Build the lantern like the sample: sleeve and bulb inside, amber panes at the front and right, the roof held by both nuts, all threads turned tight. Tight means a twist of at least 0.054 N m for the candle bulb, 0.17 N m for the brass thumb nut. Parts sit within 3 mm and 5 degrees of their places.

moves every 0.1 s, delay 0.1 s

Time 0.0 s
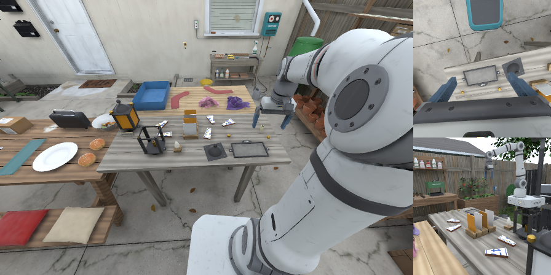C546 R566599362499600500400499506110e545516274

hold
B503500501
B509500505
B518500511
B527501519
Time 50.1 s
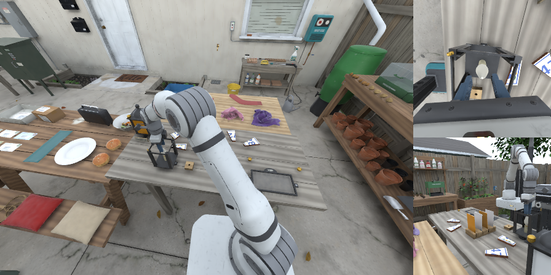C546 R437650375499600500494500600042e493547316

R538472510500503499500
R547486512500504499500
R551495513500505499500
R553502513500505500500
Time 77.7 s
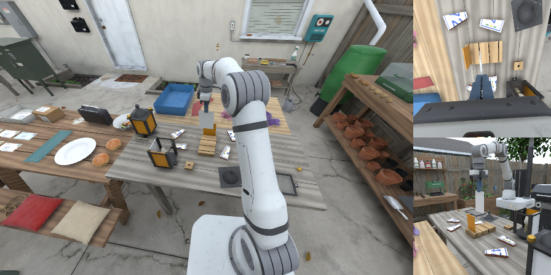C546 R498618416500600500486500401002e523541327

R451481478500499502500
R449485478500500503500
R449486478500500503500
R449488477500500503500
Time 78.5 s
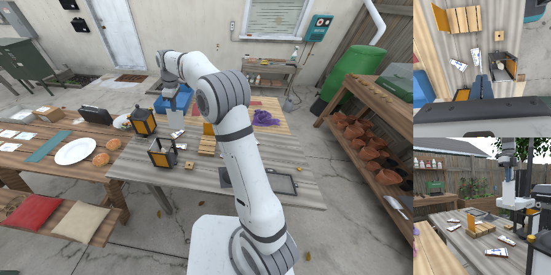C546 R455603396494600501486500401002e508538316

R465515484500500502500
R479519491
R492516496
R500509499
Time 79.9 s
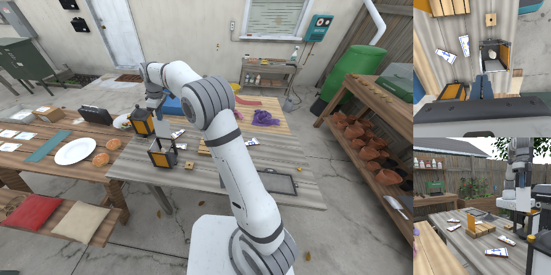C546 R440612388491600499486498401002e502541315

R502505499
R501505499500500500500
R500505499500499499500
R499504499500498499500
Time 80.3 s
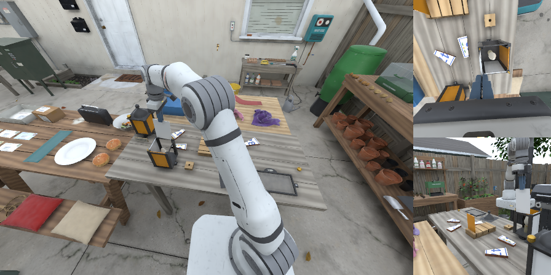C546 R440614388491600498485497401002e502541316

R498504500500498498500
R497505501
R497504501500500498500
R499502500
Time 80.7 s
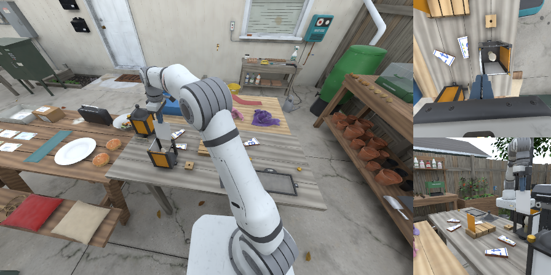C546 R440616388493600498487497401002e500542316

hold
hold
R500499500
R499501500
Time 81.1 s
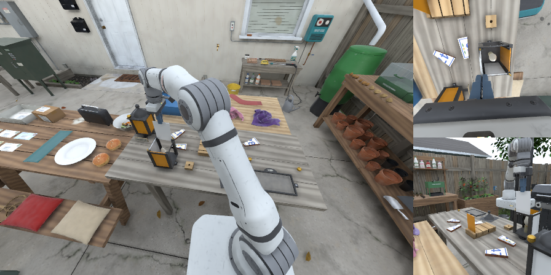C546 R439617388494600498487498401002e500543317

R498507500499500498500
R496515500499500497500
R495527501500500496500
R496537501500500497500
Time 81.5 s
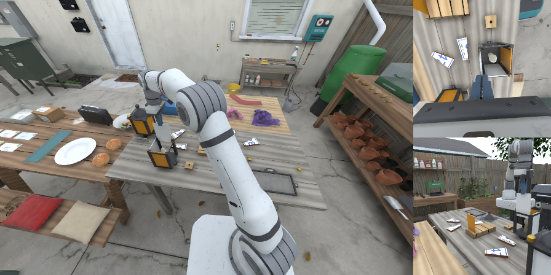C546 R439620388496600497486497401002e498545318

R497545500
R498546500
R499539500500500500500
R499529500
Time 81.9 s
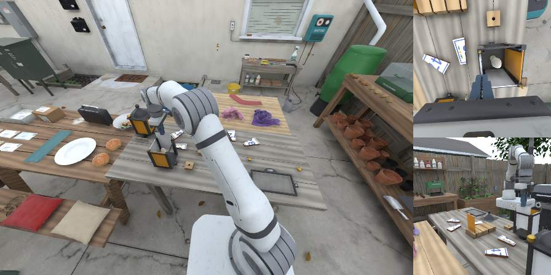C546 R437640388499600497486497401002e494550321

R499518500
R499511500
hold
hold
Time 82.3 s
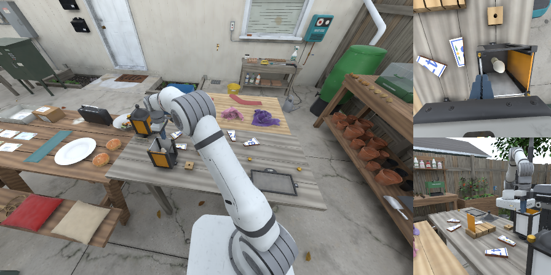C546 R437647388500600497486497401002e493553323

hold
R499499500500500500513
hold
hold
hold
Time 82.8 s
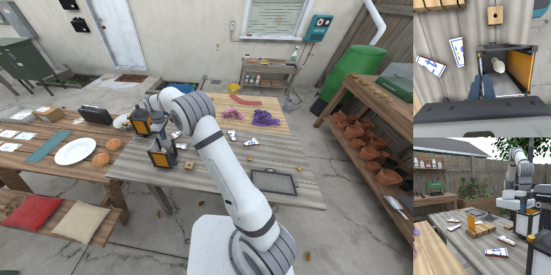C546 R437647388500600497486497401011e492553323

R500497500
R500492500
R502486502500500500505
R509477506
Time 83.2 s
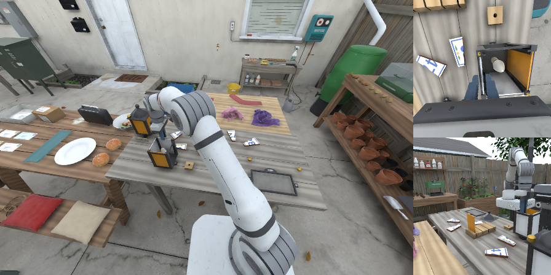C546 R437646388500600497486497401015e493553323

R519475512
R532483519
R541494525501500500500
R545500528
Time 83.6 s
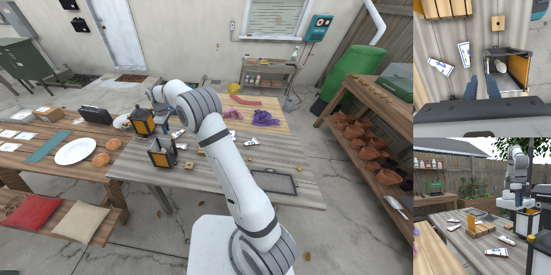C546 R444637393499600497486497401020e498550324

R545502528
R545504528
R545506528
R545506528501499499500
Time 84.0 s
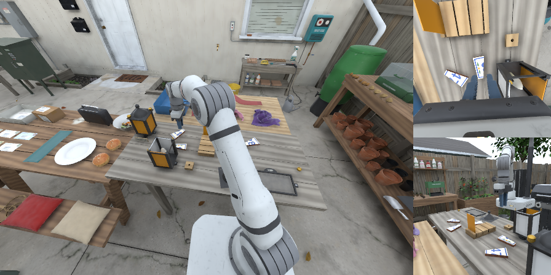C546 R463638406499600498486498401020e506550329

R545506528
R544506528
R544506528
R544506528501500500500
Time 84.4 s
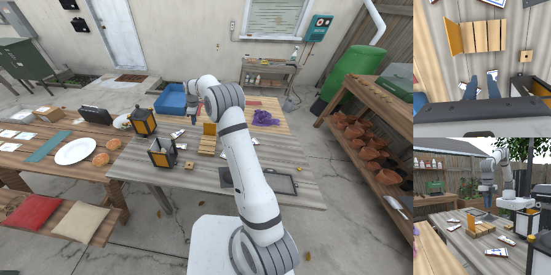C546 R482641418500600499487499401020e514554336

R543507526
R538509523
R530511519
R517513511
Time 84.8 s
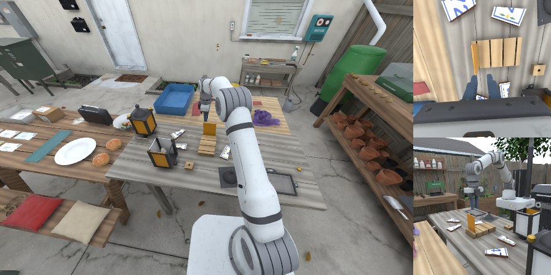C546 R498643428500600499487499401020e522559343

R507512504
hold
hold
hold
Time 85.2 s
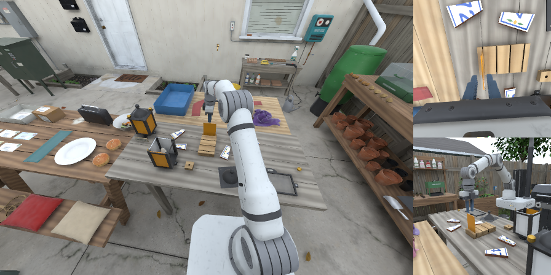C546 R504648432500600500487500401020e524563345

R500503499
R499507499
R500512499500501500500
R500514500
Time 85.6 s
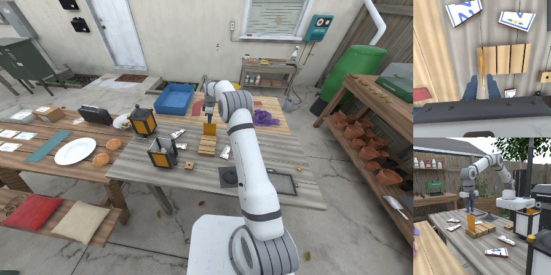C546 R504650432500600500487500401020e524563345

R500513500
R500509500
R500504499
R500501499
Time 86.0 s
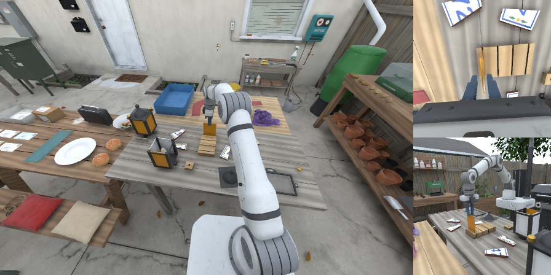C546 R504655432500600500486500401020e524565346

hold
R500500500501500499480
hold
R500499500500500500500
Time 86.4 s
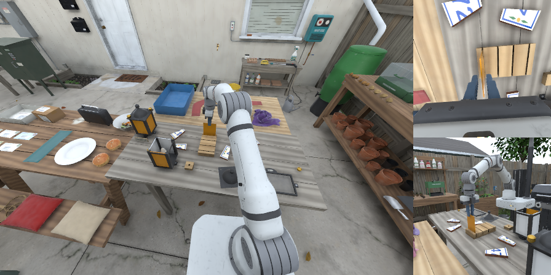C546 R504655432500600500486500401017e524565346

R500499500
hold
hold
R500493500
R500484500
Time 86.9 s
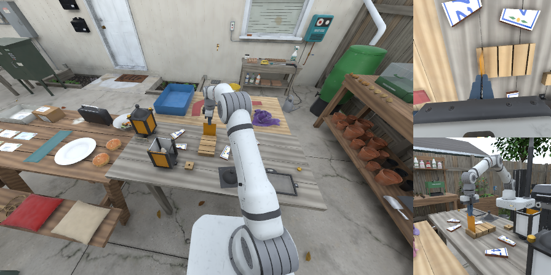C546 R504655432500600500486500401002e524565346

R499470499500501500500
R496461496500503500500
R489460488501509500500
R481465480501516501500
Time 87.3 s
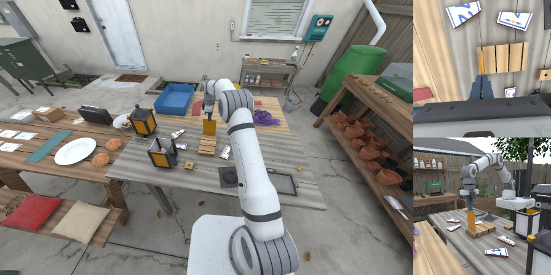C546 R503645431500600500484500401002e524561344

R477471475501519501500
R477475475500520501500
R477477476500520501500
R477477476500520501500
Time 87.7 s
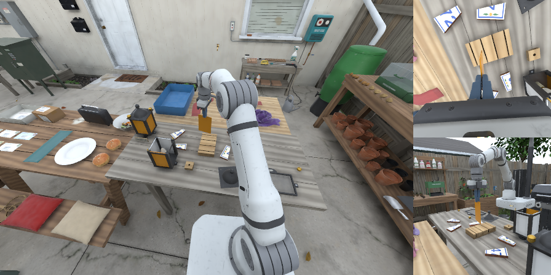C546 R495632422499600501460501408002e521550335

R477476475501519501500
R477476475501519501500
R477476475501519501500
R476477475500520501500
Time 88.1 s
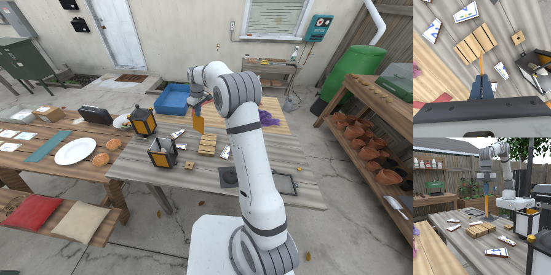C546 R485622412499600503436501423002e519541325

R477477476500520502500
R477477476500520502500
R477478475501519501500
R476480474501519501500
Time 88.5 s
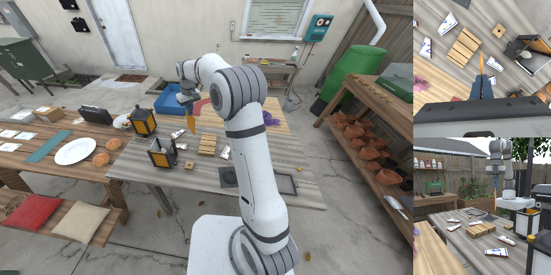C546 R477613402498600504418500442002e517535316

R475483474501520501500
R475487474501520501500
R475491473501520500500
R474493472501519501500
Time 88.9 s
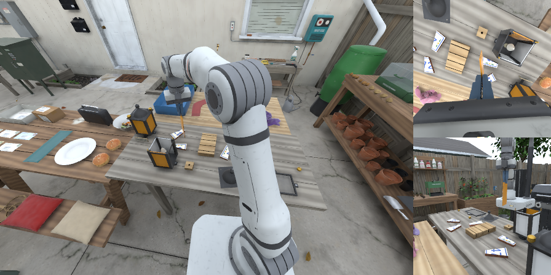C546 R465605390498600506404500471002e515531308

R473496471501519501500
R473499471501519501500
R475507473501518500500
R480516478500515500500
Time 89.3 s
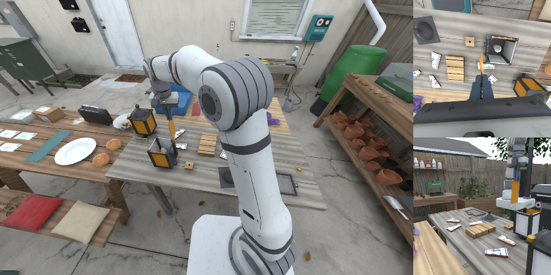C546 R456603379499600508400499496002e512528301

R488519487500509501500
R496516496
R500509499
hold
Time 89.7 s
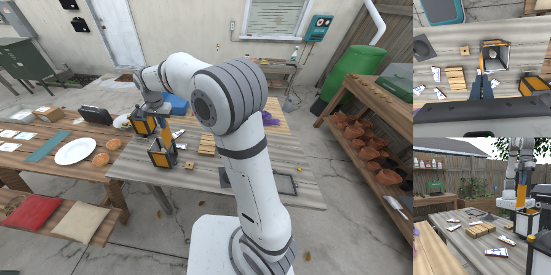C546 R449610371500600509401499513002e509528299

hold
hold
hold
R500501500499501499500
R499503500498502498500
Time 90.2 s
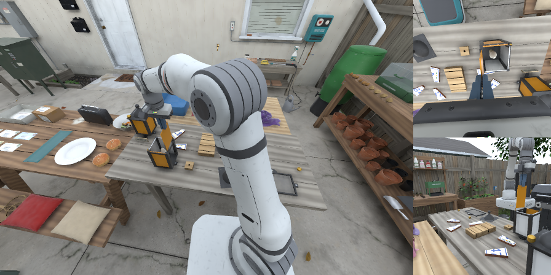C546 R449611371500600508401499513002e509528299

R499505499
R499505499500502499500
R499505498
R499505498500500500500
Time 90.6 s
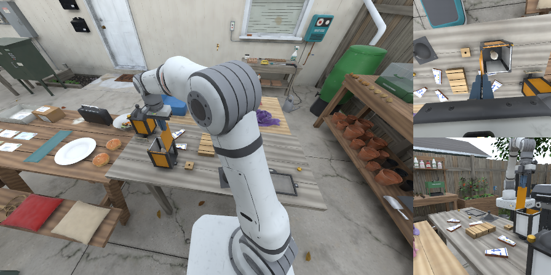C546 R449613371502600507401501516002e508530300

R499505500500498500500
R500504501499498500500
R500504501
R501505502498499501500
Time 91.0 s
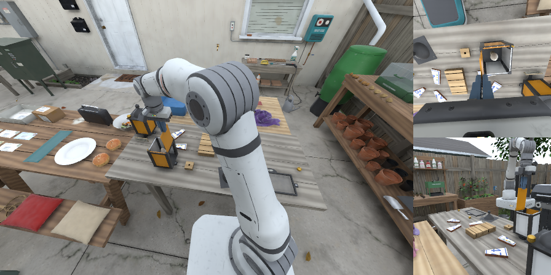C546 R448615371502600506401501514002e507530301

R501505502498499501500
R501503502
R500501501499500500500
hold
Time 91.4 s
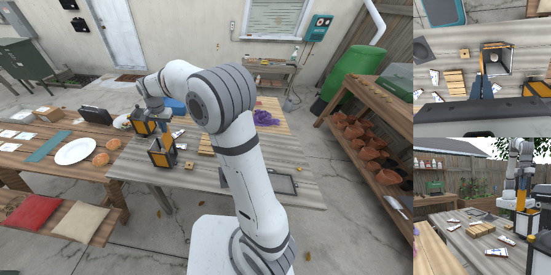C546 R448617372501600504401501513002e507531302

hold
R501505501499500500500
R501513503497500500500
R500526504496500501500
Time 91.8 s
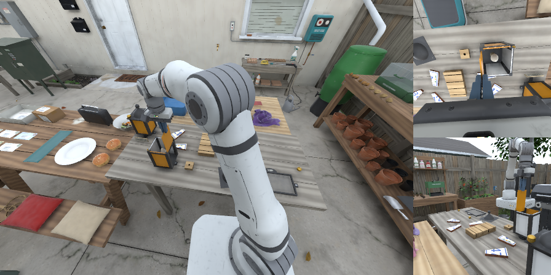C546 R449618372501600503401501513002e507531303

R500536504496500501500
R500543503
R500546501
R500541500
